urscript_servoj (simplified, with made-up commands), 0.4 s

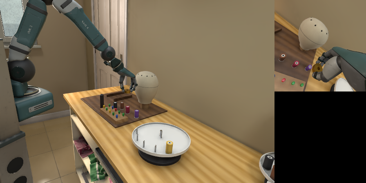R joints 41 17 124 2 0, 447 -318 987, 0 0 -100, 75 -66 0, 27, tips 15 24 124, 24 65 126, 7 66 125. Torso joints 647. Camera -417 -800 1308, 85 42 -32, 45 -89 3
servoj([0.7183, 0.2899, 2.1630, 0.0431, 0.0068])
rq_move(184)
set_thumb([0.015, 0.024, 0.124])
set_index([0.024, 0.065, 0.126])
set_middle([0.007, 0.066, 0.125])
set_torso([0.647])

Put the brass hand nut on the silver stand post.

servoj([0.9232, 0.3385, 2.0833, 0.0766, -0.0077])
rq_move(223)
set_thumb([0.016, 0.044, 0.118])
set_index([0.023, 0.055, 0.123])
set_middle([0.006, 0.057, 0.122])
